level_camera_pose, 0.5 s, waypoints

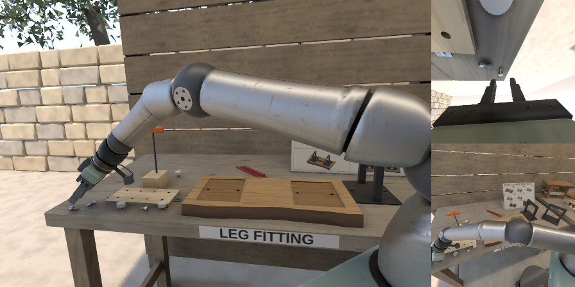R -422 308 739, -68 73 -1, 2 1 -100, 30. Camera 355, -1 22 98, 100 4 0
R394577435432573499502501400030

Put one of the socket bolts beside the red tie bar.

R393577436429570501498500400030
